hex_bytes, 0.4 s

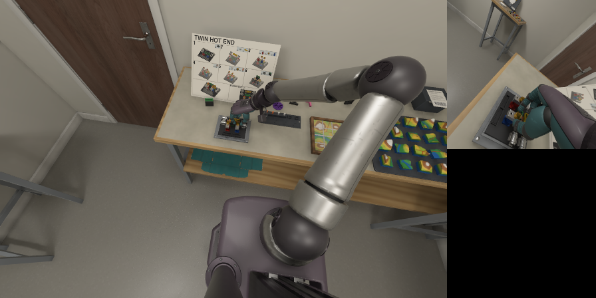R 66 704 510, -3 100 1, -98 -4 21, 9, tips 16 29 124, 16 63 126, 6 44 74, -10 41 66, -21 39 59. Base. Camera 791, 0 88 47, 100 0 0

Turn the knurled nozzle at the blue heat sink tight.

800800800800800800FFA76186980188A79B7FF800800800800800800800800800800800800
